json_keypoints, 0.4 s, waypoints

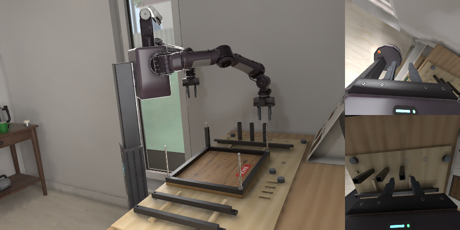R 647 -189 150, 0 0 -100, 67 -74 0, 44. L 370 231 270, 0 0 -100, 91 -41 0, 34. Base. Camera -299 -1605 564, 27 94 -21, 95 -29 -9
{"right": {"points": [646.9, -188.5, 270.4, 626.0, -165.0, 150.3, 668.7, -212.3, 150.5]}, "left": {"points": [370.0, 231.0, 389.5, 394.7, 219.7, 269.6, 345.9, 241.6, 269.4]}, "base": [0.0, 0.0, 0.000]}

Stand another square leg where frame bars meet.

{"right": {"points": [645.8, -189.4, 224.9, 624.5, -166.1, 104.9, 667.2, -213.3, 105.0]}, "left": {"points": [370.0, 231.1, 389.5, 394.7, 219.8, 269.6, 345.9, 241.7, 269.4]}, "base": [-0.1, -0.1, 0.000]}
